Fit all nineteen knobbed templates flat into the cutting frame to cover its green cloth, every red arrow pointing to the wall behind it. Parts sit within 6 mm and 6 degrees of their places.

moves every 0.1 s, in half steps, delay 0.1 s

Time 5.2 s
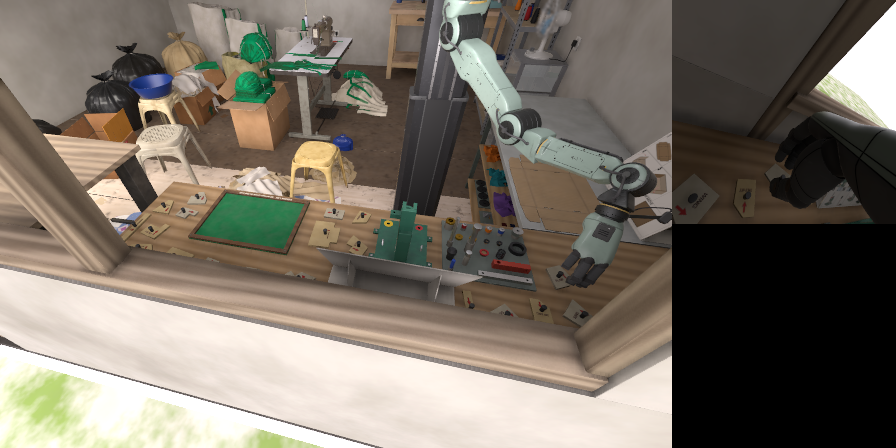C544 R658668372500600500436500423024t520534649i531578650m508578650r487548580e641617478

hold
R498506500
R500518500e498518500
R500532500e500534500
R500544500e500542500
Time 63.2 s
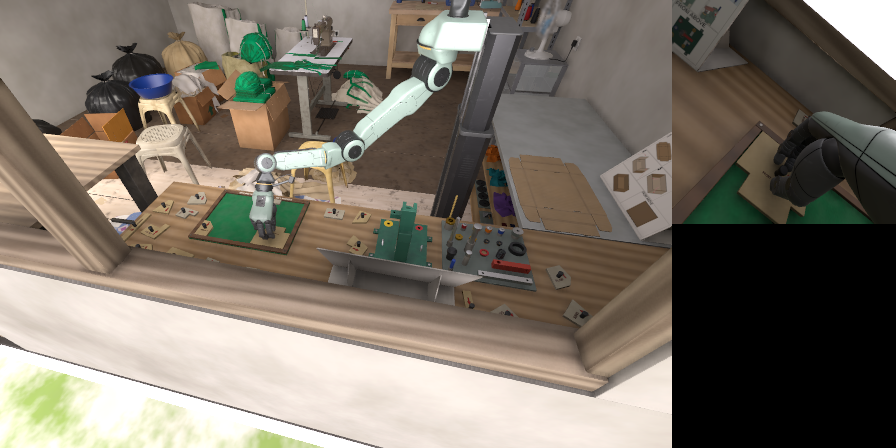C544 R432709457501600500484500401020t520535649i531574650m508574650r487550571e510657522

R530452479500502500500r500499506
R547446466500506500500t500501500r500499504
R562438453500506500500
R573434445500506500500t500501500
R578430441500506498500r500500501
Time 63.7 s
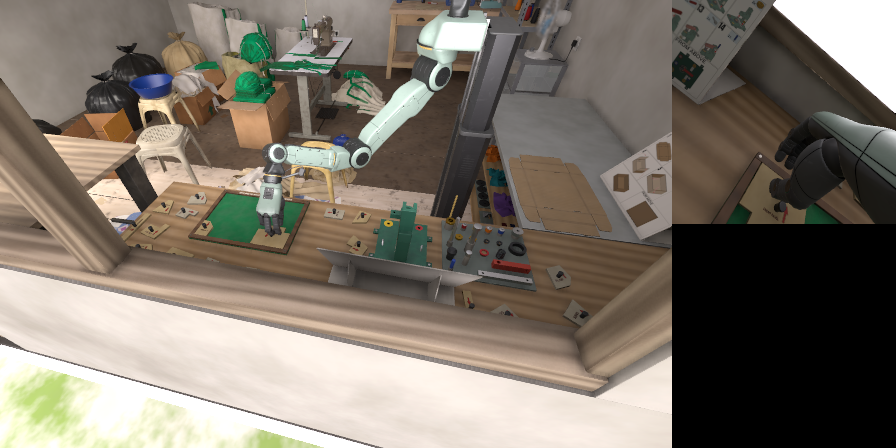C544 R444694447499600499481499402026t520533649i531578650m508578650r487548579e516663519

R580428442500504498500
R580428440502504498500
R581432438
R579432435500502498500
R579432435
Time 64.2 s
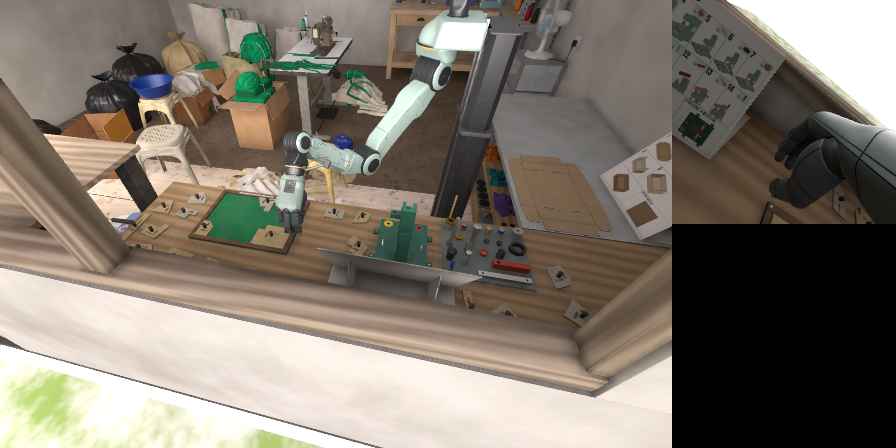C544 R467674431499600500476500403025t520534649i531578650m508578650r487548580e524664508

R581434436
R582436434500496500500
R582436434
R582438434500496498500
R582440434500496498500
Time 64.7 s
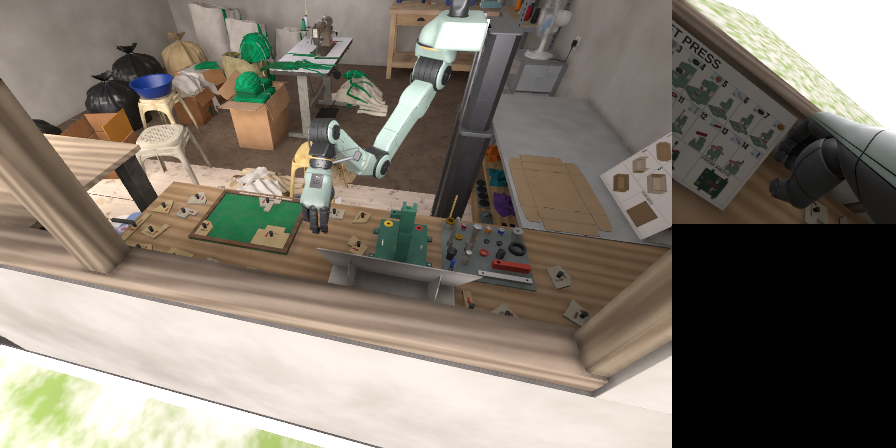C544 R489656413499600500477500403025t520534649i531578650m508578650r487548580e532658493

R583446438500494500500
R584458444500490500500
R591470448498486500500
R601478452498484500500
R606482453500482500500
